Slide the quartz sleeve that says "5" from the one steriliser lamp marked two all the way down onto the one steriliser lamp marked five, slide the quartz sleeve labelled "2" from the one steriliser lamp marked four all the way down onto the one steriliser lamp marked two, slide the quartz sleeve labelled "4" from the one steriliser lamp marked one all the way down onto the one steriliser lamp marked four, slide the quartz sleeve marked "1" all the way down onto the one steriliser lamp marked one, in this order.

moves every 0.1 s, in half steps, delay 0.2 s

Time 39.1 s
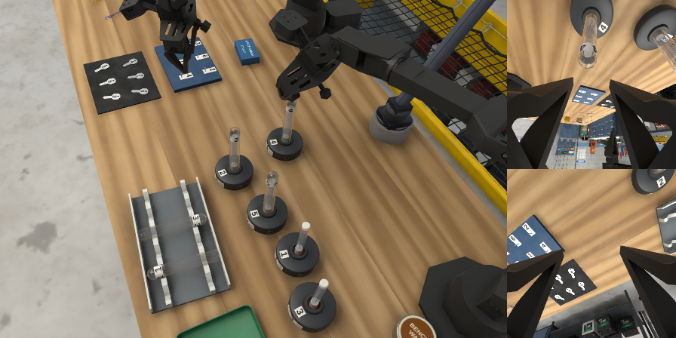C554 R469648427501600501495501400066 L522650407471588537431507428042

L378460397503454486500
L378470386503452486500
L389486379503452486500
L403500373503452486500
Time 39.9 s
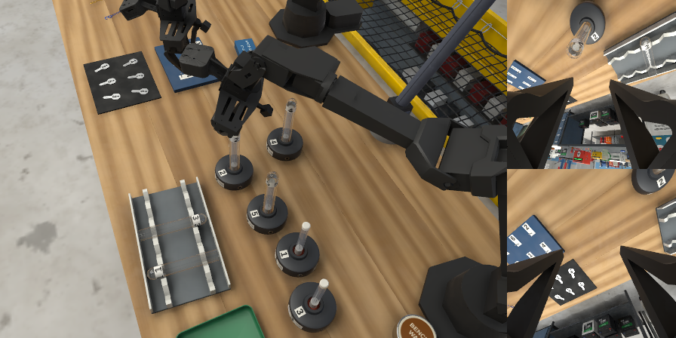C554 R469648427501600501495501400066 L490646375473594522474515405042

L435560373504458491500
L437566376506460491500
L440568380505460493500
L443572383505462493500
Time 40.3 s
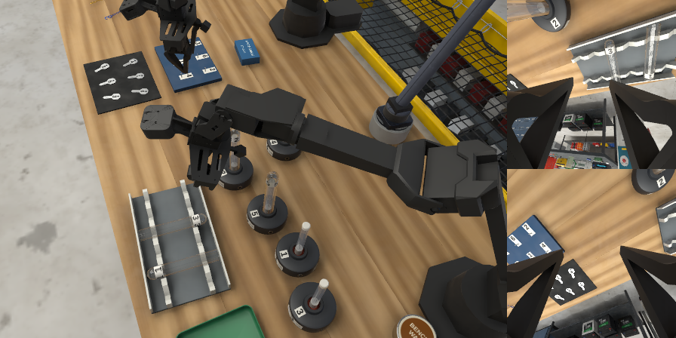C554 R469648427501600501495501400066 L479655354476596516500517401042

L447564394505466497500
L451556405504470499500
L460544423504476499500
L467532441504480501500
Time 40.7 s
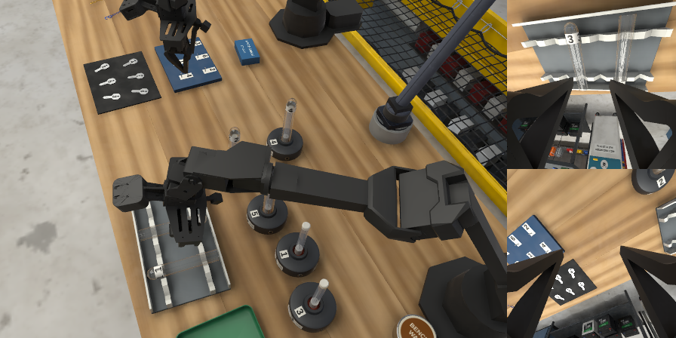C554 R469648427501600501495501400066 L471669335479597513522518404042

L475516459502486502500
L481502474502492502500
L484490487501496504500
L489484494
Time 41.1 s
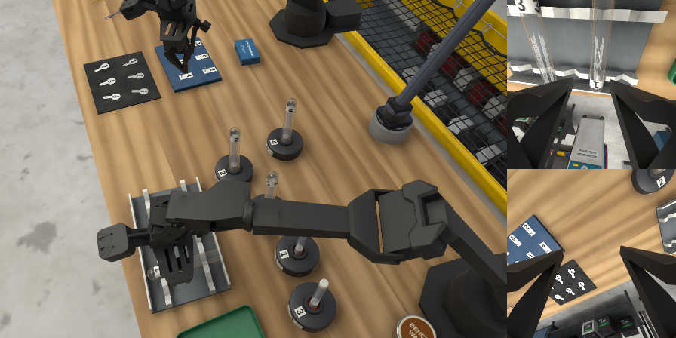C554 R469648427501600501495501400066 L467679323481597512534518408042

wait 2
L494480501
L495484503
L497498506501500504500
L498516508502502502500
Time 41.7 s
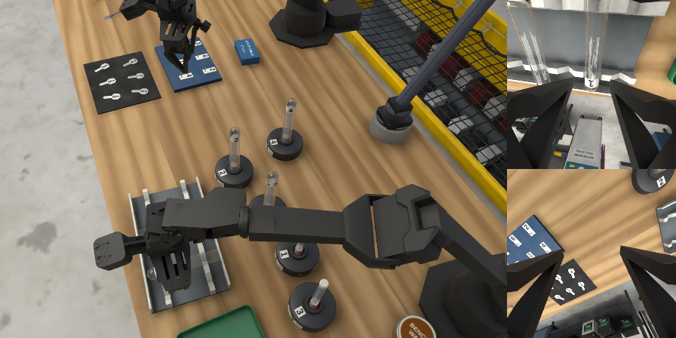C554 R469648427501600501495501400066 L466680322481598512536518408042

L500524508
L500526510502502500500
L498526510
L496522511500500502497
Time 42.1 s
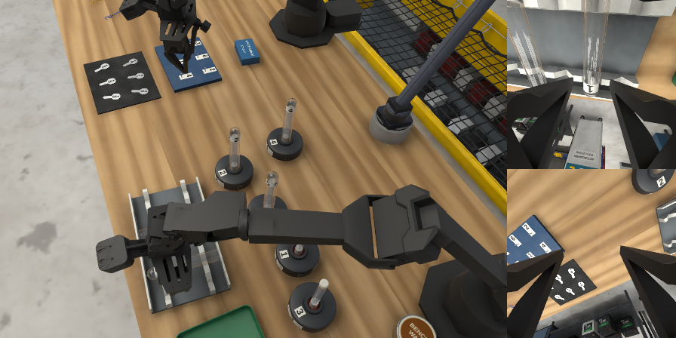C554 R469648427501600501495501400066 L466684322482598512535518408042

L496520511
L496516509500500502493
L497508506
L496500501500500502497
